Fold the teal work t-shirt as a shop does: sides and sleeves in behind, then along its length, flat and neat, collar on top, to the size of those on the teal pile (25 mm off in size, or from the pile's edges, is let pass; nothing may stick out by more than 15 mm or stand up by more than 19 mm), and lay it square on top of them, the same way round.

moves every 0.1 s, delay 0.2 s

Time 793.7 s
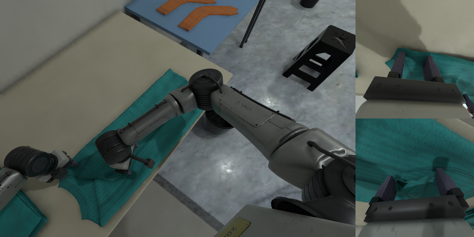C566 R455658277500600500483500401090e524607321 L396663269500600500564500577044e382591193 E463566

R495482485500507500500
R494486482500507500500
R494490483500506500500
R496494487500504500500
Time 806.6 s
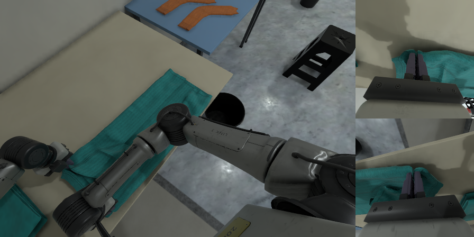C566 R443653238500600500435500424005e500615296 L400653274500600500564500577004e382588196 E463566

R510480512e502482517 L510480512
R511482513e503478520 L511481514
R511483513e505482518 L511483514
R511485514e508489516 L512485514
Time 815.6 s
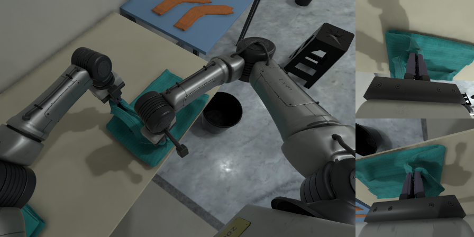C566 R487632292500600500438500421005e555592337 L443632327500600500562500578004e416580251 E463566

R492500497500498500500 L489500493500497500500 B500500488
R492499496500497500500 L489499492500497500500 B500500487
R492499495500497500500 L488499492500497500500 B500500486
R491500495500497500500 L487500490500497500500 B500500485
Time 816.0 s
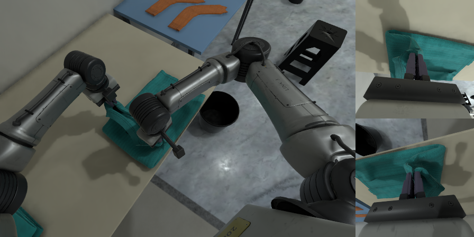C566 R484632291500600500441500420005e552592337 L439632324500600500559500580004e412580248 E463566

R490500495500497500500 L487500490500497500500 B500500484
R489500495500496500500 L486500489500497500500 B500500483
R489500495500496500500 L485500489500496500500 B500500482
R489500494500496500500 L485500488500496500500 B500500481
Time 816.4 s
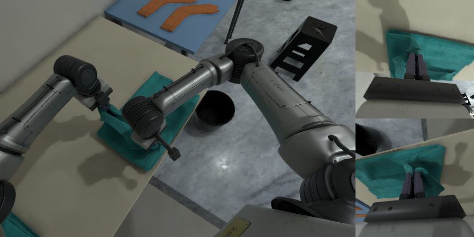C566 R481632288500600500444500417005e547592336 L434632320500600500556500583004e407580243 E463566

R489500493500496500500 L484500487500496500500e487498486 B500500481
R489500493500496500500 L484500486500496500500e487497486 B500500480
R488500493500496500500 L483500485500496500500e486496484 B500500479
R487500492500496500500 L484500484500496500500e487498485 B500500478
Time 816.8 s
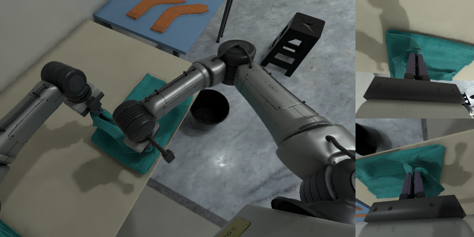C566 R476632286500600500450500414005e541592334 L427632315500600500551500586004e402580238 E463566

R487500491500495500500 L483500484499495500500 B500500478
R487500491500495500500 L483500483499495500500 B500500477
R488500491500495500500 L482500482500495500500 B500500476
R488500491500495500500 L483500482500496500500 B500500476
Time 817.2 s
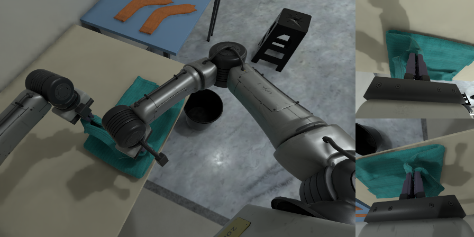C566 R471632283500600500455500411005e535592333 L420632309500600499545501589004e396579231 E463566

R487500490500495500500 L483500481500496500500 B500500476
R486500489500495500500 L483500481500495500500 B500500475
R486500489500495500500 L483500480500494500500 B500500475
R487500489500495500500 L483500479500495500500 B500500475
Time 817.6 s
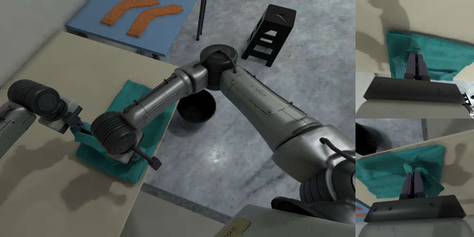C566 R465632279500600500462500408005e528592330 L413632301500600500539500592004e391580223 E463566

R488500489500495501500 L483500479500495500500 B500500474
R487499488500495501500 L483500478500495500500 B500500473
R487500488500495500500 L484500478500495500500 B500500474
R487500487500494500500 L485500477500494500500 B500500474
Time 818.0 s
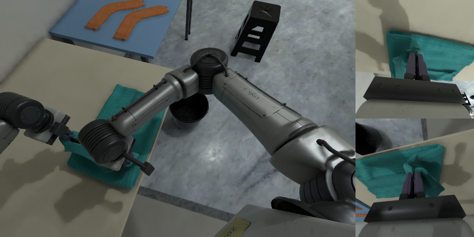C566 R460632274499600500469500405005e522592327 L406632292500600500532500595004e387580213 E463566

R488500487500494500500 L485500477500494500500e492497477 B500500474
R488500487500495500500 L485500477500495500500e492495476 B500500473
R488500487500495500500 L485500477500495500500 B500500474
R489500487500495500500 L486500476499495500500 B500500474
